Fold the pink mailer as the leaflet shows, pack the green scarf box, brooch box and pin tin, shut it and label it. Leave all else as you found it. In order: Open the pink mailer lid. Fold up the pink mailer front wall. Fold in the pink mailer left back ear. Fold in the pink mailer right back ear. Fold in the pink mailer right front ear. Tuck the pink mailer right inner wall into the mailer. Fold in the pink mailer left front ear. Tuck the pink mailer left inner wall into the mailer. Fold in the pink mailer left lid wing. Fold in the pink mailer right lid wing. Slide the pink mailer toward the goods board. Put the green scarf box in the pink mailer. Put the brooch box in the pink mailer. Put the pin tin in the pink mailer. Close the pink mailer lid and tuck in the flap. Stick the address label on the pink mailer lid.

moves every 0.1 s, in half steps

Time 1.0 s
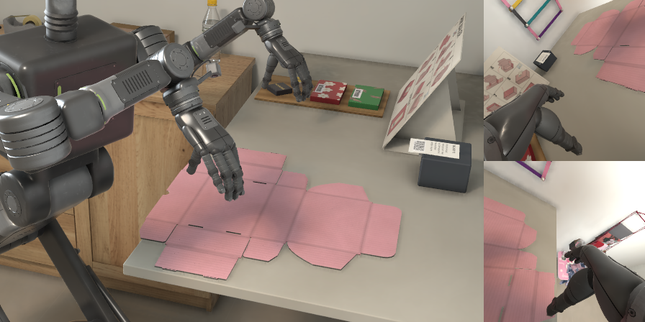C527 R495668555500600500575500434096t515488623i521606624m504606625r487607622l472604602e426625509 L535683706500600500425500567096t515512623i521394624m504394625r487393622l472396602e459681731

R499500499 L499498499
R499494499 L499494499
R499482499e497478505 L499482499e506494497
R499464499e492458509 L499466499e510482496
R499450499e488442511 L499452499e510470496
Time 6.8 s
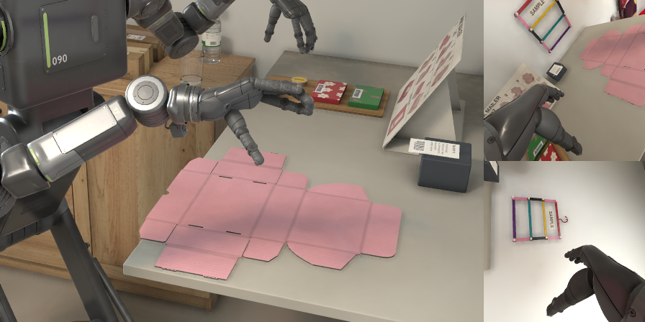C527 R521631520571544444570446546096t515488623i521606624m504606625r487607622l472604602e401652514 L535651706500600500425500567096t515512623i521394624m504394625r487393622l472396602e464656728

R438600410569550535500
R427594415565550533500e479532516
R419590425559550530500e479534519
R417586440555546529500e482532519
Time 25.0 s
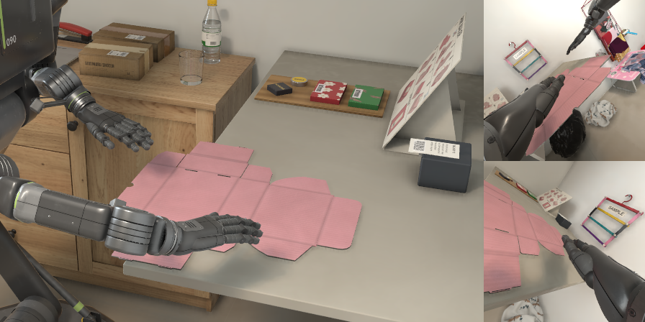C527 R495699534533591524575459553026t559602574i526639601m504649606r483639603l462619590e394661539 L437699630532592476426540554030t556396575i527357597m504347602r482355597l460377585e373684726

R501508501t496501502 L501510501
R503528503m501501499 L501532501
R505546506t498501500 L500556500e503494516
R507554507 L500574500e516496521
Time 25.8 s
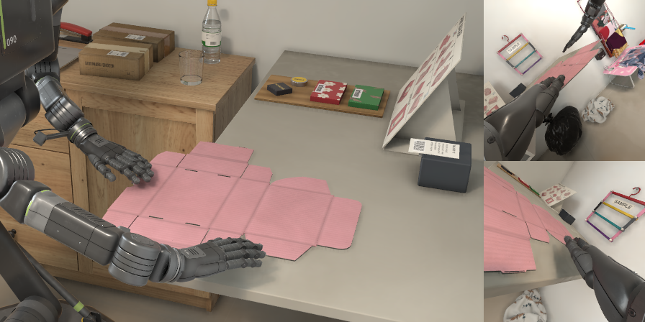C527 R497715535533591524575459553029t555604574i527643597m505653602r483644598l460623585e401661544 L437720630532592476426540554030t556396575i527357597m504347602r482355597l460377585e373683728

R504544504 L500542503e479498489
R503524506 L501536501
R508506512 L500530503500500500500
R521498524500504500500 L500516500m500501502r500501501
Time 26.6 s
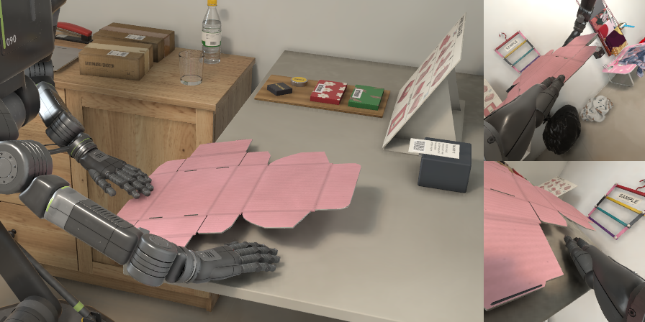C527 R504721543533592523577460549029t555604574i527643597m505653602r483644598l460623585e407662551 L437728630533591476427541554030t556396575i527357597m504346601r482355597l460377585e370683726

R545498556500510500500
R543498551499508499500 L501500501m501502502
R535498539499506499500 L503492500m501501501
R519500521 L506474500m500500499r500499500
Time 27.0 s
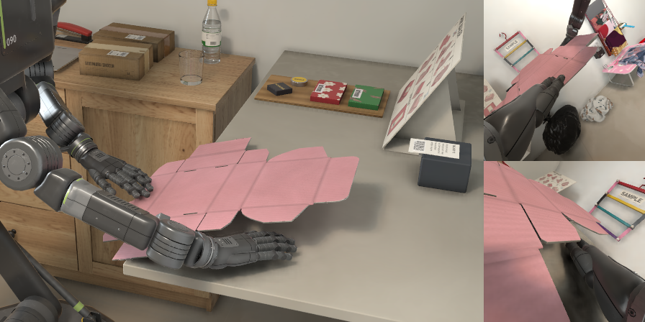C527 R513721555535592520580460544029t555604574i527643597m505653602r483644598l460623585e410662557 L437727630533591476427541554029t556396575i527357597m505349605r483356598l460377585e370683726

R505498506500502500500 L516458497m500499498
R500498500 L530448492
Ri500501500 L548454484m499497496r499500499
L569464478r499499498
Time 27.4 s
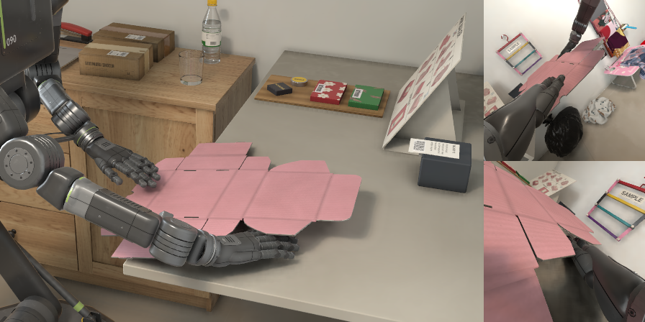C527 R514721555535592520581460544029t555604574i527643596m505653602r483644598l460623585e411662558 L442719628533591476427541554028t556396575i527357597m505350607r483355598l460377585e376685726

Ri500499501 L586476474
Ri500500501 L594480473r500499498e594518470
L592484474r500498497
L586492476
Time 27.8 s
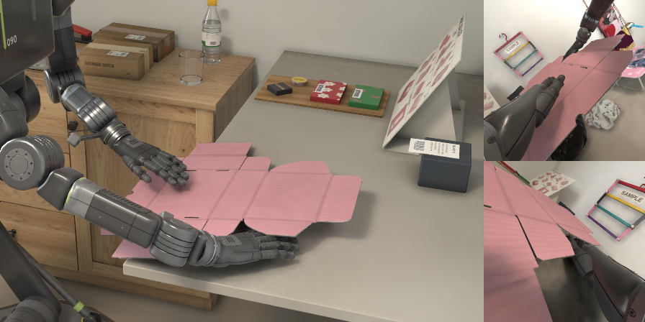C527 R514721555535592520581460544029t555604574i527644597m505653602r483644598l460623585e410663558 L459715623533591476426540554028t556396575i527357597m504350607r482357601l460377585e393688720

Ri500501499 L572504479r500497497
L549520486
L526532493r500497497
Ri500499501 L511534498r500498497
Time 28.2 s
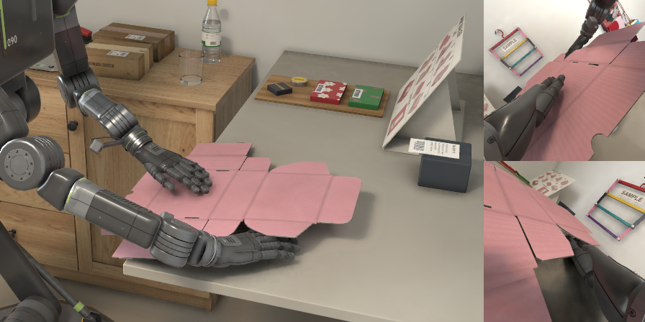C527 R514721555535592520581460544029t555604574i527645596m505653602r483644598l460623585e410663558 L471718620532591476426540554028t556396575i527357597m504350606r482355597l460377585e401689715

L504534499
Ri501500499 L503536500m500498497
Ri501501499 L503534500m501498497r500500499
Ri501500498 Lm501500499r500499499
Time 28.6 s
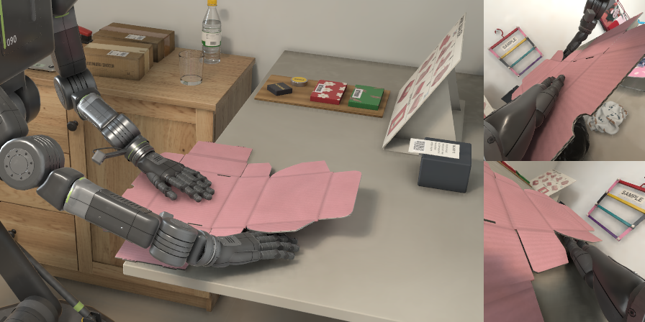C527 R514721555535592520581460544029t555604574i527643597m505653602r483644598l460623585e411662558 L472723619534590475427543554031t556396575i527356596m504346601r483355597l460377585e400689714

Ri500500499 Lm501500499r500501500
Ri500501498 L497514503t499499500m501500498r500500499
Ri500499500 Li500501502m501501499r499500499l500501501
R501494501 Lm501500498r500502501
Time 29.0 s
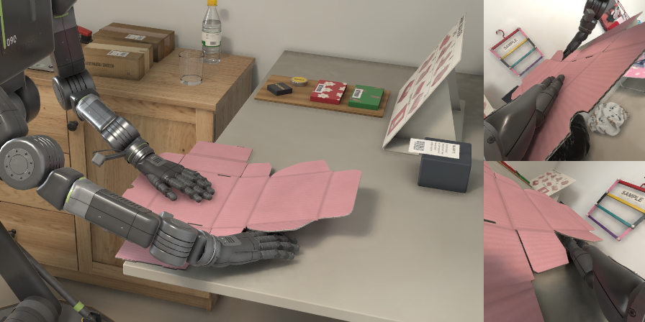C527 R514721555535592520581460544029t555604574i527643597m505653602r483644598l460623585e411662558 L472724619535590474428544554031t556396574i527355595m504345600r482353595l460377584e399689714

R507476499500498500500i500499501 Li500502503m501501499r500502501
R513454499499492501500i500501499 Li500503503m501500498l500501502
R513430502497482503500 Lm501500498r500502502
R507418510498472504500i500501500 Lt500501501i501503504m502499497r500502503
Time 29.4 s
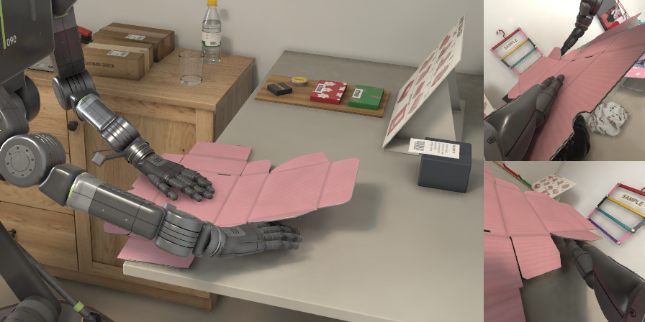C527 R515714555533592520578461548029t555603576i527642598m505653602r483644598l460623585e412660556 L472724619535590474428544553031t555396574i526354594m503344598r482353594l460376584e399689714

R496412517497466505500i500501500 Li501504505m502499496l500501502
R486416520495464507500t501501498i500501500 Lr500503504l500501501
R475420525494464508500i500501499 Lt501500500i501504504m502499496r500504505
R467424529495464507500t503500497 Lt499500500i501504505m500501501l500502502
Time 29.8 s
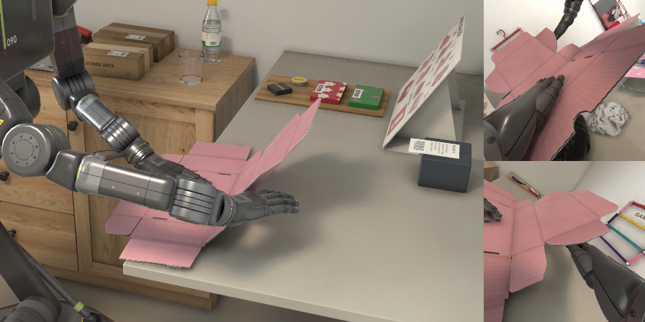C527 R513698559524594524566466567029t554604575i527643597m505653602r483644598l460623585e415653552 L472724619535590474427544553032t555396574i526354594m505343595r482353594l460376585e398690714

R457432533494464508500e494484476 Lt500500501i501505505m499501503r501504505
R448444535493464507500 Lt500500501i501506506m499502505r501504505l500501501
R439458533491464508500t502500499 Lm499502504r501504506
R432468534488466508500t504499499 Lt501500500i501505506m500503505r501504506
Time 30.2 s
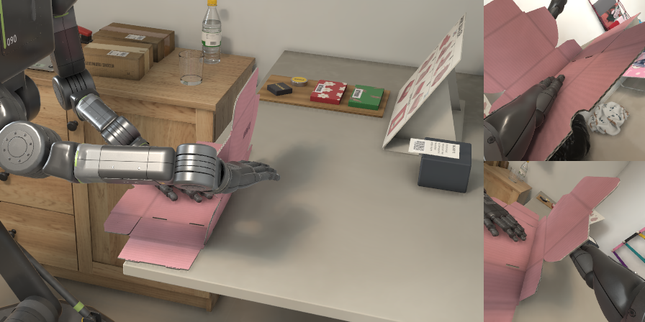C527 R503687565514596524549473582028t554605573i527643597m505653602r483644598l460623585e413652548 L472724619535590474428543553031t556396574i527356596m505344598r482355596l460378586e399689714

R425482533487472509500t504499500 Lt501501500i501506506
R423494531485476508500 Lr500503503
R421508528485480508500 Li501505506m500501501r500504504l500500499
R424518525483484508500 Li501506506m500502502l500500499
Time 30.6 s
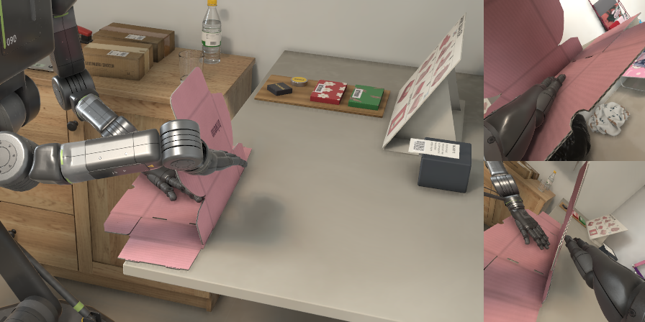C527 R490685570507598517537482591029t555604574i527643597m505653602r483644598l460623585e405656543 L472724619536590474428544553031t558397574i527357596m505345601r482355597l460378586e399689713

R425530524483488508500t502499500 Lt498499501m500501501r501504504l500500498
R431536522484492506500 Li501505506m500502501r501504505l500499497
R437540519486492505500t502499501 Lt499499500i501505506m500501500r501504504l499498495
R447538515488494505500 Lt501500500m500502501l499497495
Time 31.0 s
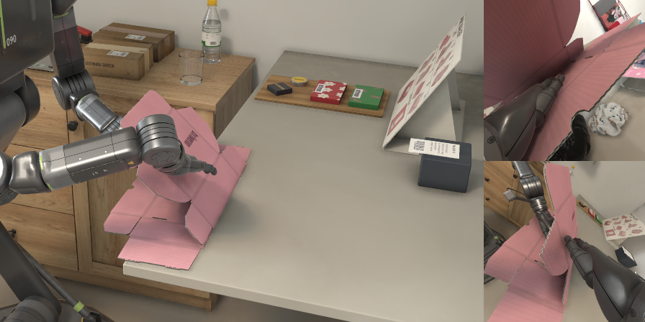C527 R474692575501600504530496595029t556604574i527643597m505653602r483644598l460623585e395662540 L472724619536590474428544553030t555396575i527357597m504346602r482355598l460378586e399689713

R468526510493496504500 Li501505505m500501499r501503503l499497494
R487512504 Lt499500500m500502501r501504504
Lt501500500m500501499l500498498
Lt499500500m500502500
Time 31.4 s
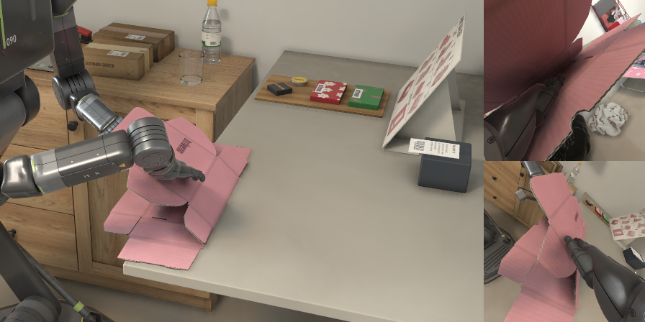C527 R469695576499600501529499596029t555604574i526644596m505653602r483644598l460623585e392663540 L472724619536590474428544553030t555396574i527357597m504346602r482355597l460376584e399689714

R500500500497498500500t503498501 Lm500500497
Ri501499501 Lm500499497
Lm500500497
R509494495501500499500 Lt499499500i500505506m500502502l500501501
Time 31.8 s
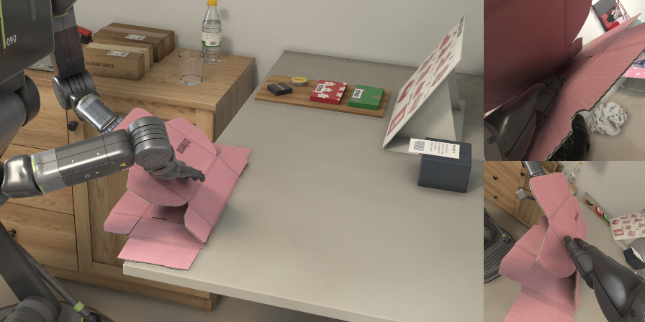C527 R469695576499600501529499596029t556604574i526644596m505653602r483644598l460623585e393663540 L472724619535590474428544553030t555396574i527356596m504345598r482355597l460375583e399689714

R524480481506504497500 Lm500502504
R540466464512508495500i501499501 Lt500499500i500506506
R551458452516512494500 Li500505505m500501502r501505506l500501501
R554460441517516492500 Lt499500500m500501502
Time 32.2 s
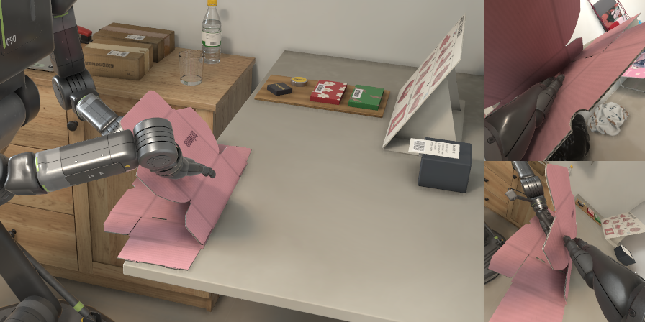C527 R476690570502600508533492594030t557603575i527643597m505653602r483644598l460623585e396660539 L472724619535590474428544553030t556396574i527356596m504345600r482355596l460376584e399689714

R550470433517518492500i500501500 Lt494498501i500506506m500502502
R545478425516518491500t500500501 Lt499500501m500502503
R538484420515518492500t500501500 Lt498500501i500506507m500503503
R532490415512520492500t499501500i499500499 Lt498500500m500502504r501505506
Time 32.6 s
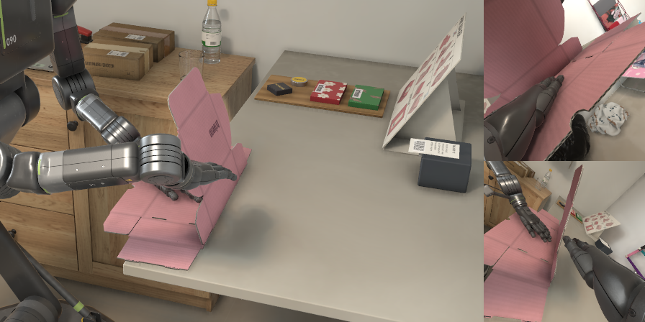C527 R485685556508598519543479588030t557603575i527644597m505653602r483644598l460623585e400656538 L472724619535590474428544553029t554395575i527356596m505346600r482355597l460377585e399689714

R522496413509520495500i500501498 Lt502501500
R509500414506520495500t499501500 Lm500503504
R490506420506522495500t501500499i500501498 Lt502501500m500502502
R465514443506522495500t501500500 Lt502501500r500506506
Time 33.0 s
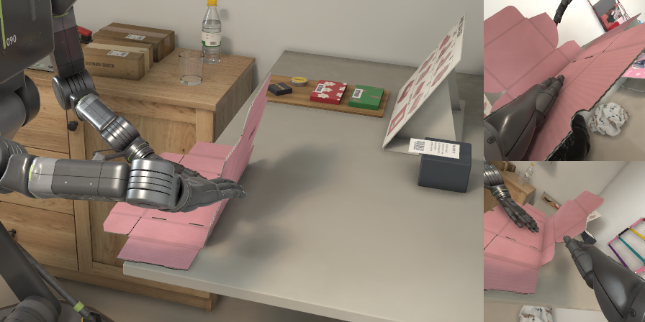C527 R487685540515596523554473579029t557604575i527642599m505653602r483644598l460623585e400652535 L472724619535590474428544553030t554396574i527356597m505346601r482355597l460377585e399689714

R434522486506518495500i500503496
R412526528506512495500t499501500e375560483 Lt504501500m499503504
R402528547506510495500 Lt504501500r501505505
R402526550507510493500i500502497 L498504504
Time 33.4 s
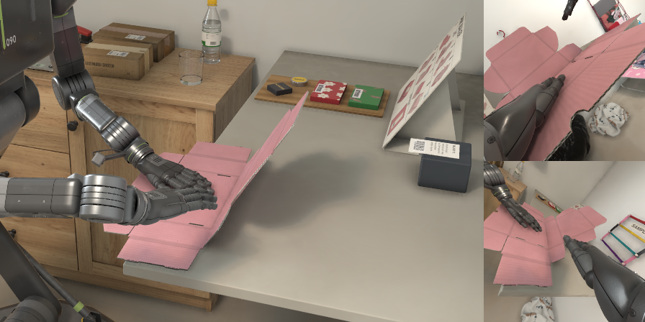C527 R472690541521595525561467572029t557604574i526643598m505653602r483644598l460623585e378662532 L472724619536590474428544553031t558397574i526356597m504346601r482355597l460377585e399689714

R404526551507510493500t497501500 L501482504507504507500t499500500m500504504
R405528553507510493500t497501500 L507462502509512508500t498499500i501505505m500505505
R408528553509510495500t501500500 L516450499512530508500t498499500i501505504
R410530556509510495500t501499500i501504496 L524450497517542507500i500498498m500498497r500497497
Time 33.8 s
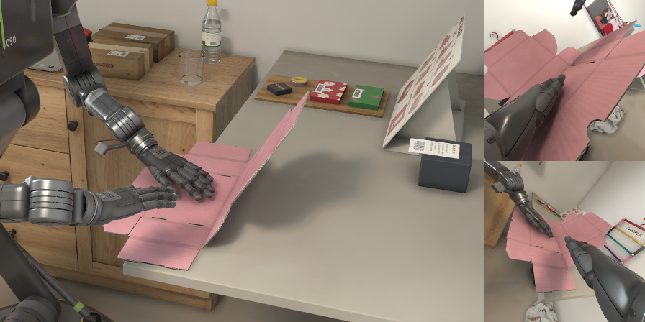C527 R454695551528592528564461566028t554604574i526642600m505653602r483644598l460623585e353669534 L473718619530592475431539561025t557396574i527362603m504351606r483360602l460377585e409687718

R416534562507512493500 L528458499519550507500t499500500i500495495m500496496r499496496
R424540571507512493500t501500500 L530464497518550508500i500495494r499496496
R432542577507514493500t498501500i500499500 L531466499518550508500t499500500i500497497
R440544583507514493500t499501500 L530468497518550508500r500499499
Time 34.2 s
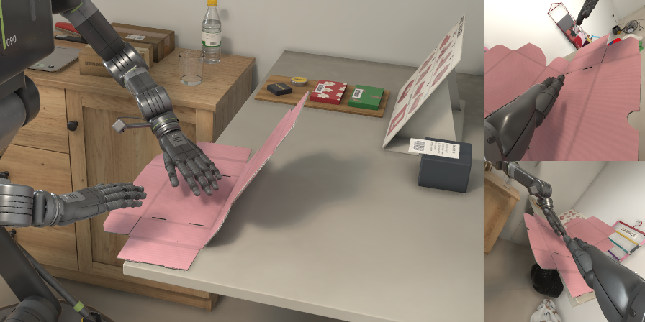C527 R439702563534589530568454558030t557603574i527644596m505653602r483644598l460623585e332672544 L478711619519596480454527585029t556396574i527357597m504347602r482356598l460377585e435674724

R444546588506516492500t501499500 L530468497518552508500
R449544584506514492500t499500500 L530468497517550507500
R456536571505512493500t500500501 L530466497517548507500
R469526552504510496500 L530466495517550507500i500500499
